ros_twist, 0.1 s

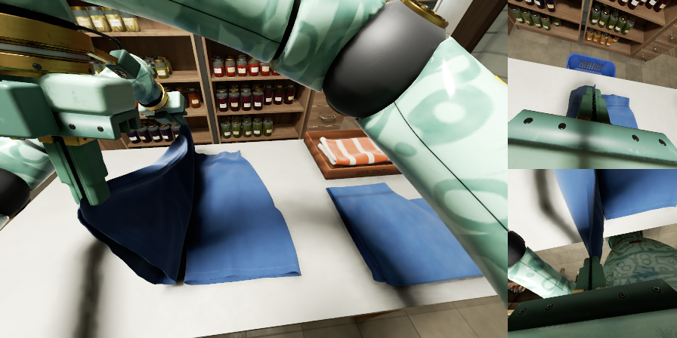R 344 164 286, -26 14 -96, -4 -99 -13, 3. L 740 179 173, 61 -13 -78, -8 -99 10, 3. Base. Head -6 43. Camera 203 -8 436, 73 -7 -68, -10 -100 0

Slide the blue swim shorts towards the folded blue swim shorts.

right_twist: {linear: {x: 0.000, y: 0.000, z: 0.000}, angular: {x: 0.00, y: 0.00, z: 0.00}}
right_gripper: {position: 0.000}
left_twist: {linear: {x: 0.000, y: 0.000, z: 0.000}, angular: {x: 0.00, y: 0.00, z: 0.00}}
left_gripper: {position: 0.000}
cmd_vel: {linear: {x: 0.000, y: 0.000}, angular: {z: 0.00}}
head: {pan: 0.00, tilt: 0.00}
